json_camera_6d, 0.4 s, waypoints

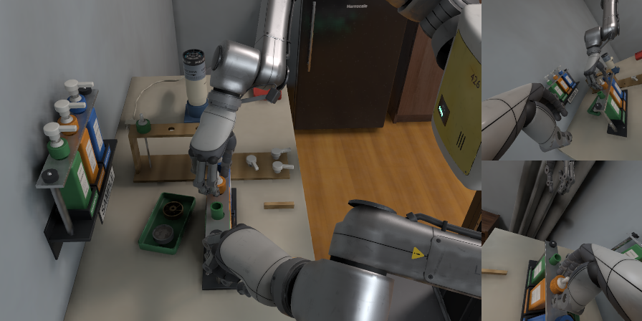R -44 40 973, 2 75 66, -48 59 -66, 37, tips 14 24 134, 26 77 136, 7 77 135, -11 43 71. L -10 159 690, -29 49 82, 66 73 -20, 30, tips 15 -28 134, 26 -73 135, 7 -74 135, -11 -43 71. Base. Camera 1638, -2 -75 -66
{"right": {"position": [-0.044, 0.040, 0.973], "rotation": [0.879, 0.297, -0.373, -0.476, 0.586, -0.656], "gripper": 0.037, "thumb": [0.014, 0.024, 0.134], "index": [0.026, 0.077, 0.136], "middle": [0.007, 0.077, 0.135], "ring": [-0.011, 0.043, 0.071]}, "left": {"position": [-0.010, 0.159, 0.690], "rotation": [0.695, -0.483, 0.532, 0.658, 0.726, -0.200], "gripper": 0.030, "thumb": [0.015, -0.028, 0.134], "index": [0.026, -0.073, 0.135], "middle": [0.007, -0.074, 0.135], "ring": [-0.011, -0.043, 0.071]}, "base": [0.000, 0.000, 0.000]}

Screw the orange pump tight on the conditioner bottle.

{"right": {"position": [-0.046, 0.040, 0.973], "rotation": [0.999, -0.044, 0.007, 0.034, 0.654, -0.755], "gripper": 0.038, "thumb": [0.015, 0.024, 0.135], "index": [0.026, 0.077, 0.136], "middle": [0.007, 0.077, 0.135], "ring": [-0.011, 0.044, 0.070]}, "left": {"position": [-0.010, 0.159, 0.690], "rotation": [0.699, -0.479, 0.532, 0.656, 0.726, -0.208], "gripper": 0.030, "thumb": [0.014, -0.027, 0.134], "index": [0.026, -0.073, 0.135], "middle": [0.007, -0.074, 0.135], "ring": [-0.011, -0.043, 0.071]}, "base": [0.000, 0.000, 0.000]}
